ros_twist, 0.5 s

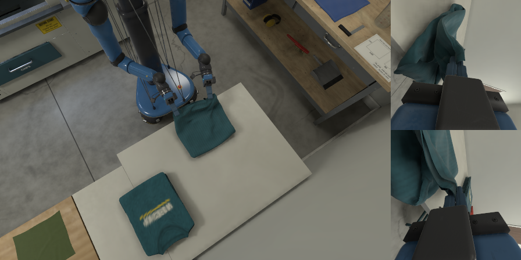R 553 -98 95, 96 -6 -29, 29 -1 96, 6. L 565 122 99, 89 -36 -28, 26 -11 96, 4. Base. Camera 999 -247 1243, -25 16 -95, 52 85 0

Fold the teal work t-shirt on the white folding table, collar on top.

right_twist: {linear: {x: 0.080, y: -0.001, z: 0.112}, angular: {x: 0.00, y: 0.22, z: 0.07}}
right_gripper: {position: 0.000}
left_twist: {linear: {x: 0.079, y: -0.002, z: 0.110}, angular: {x: 0.08, y: 0.20, z: 0.08}}
left_gripper: {position: 0.000}
cmd_vel: {linear: {x: 0.000, y: 0.000}, angular: {z: 0.000}}
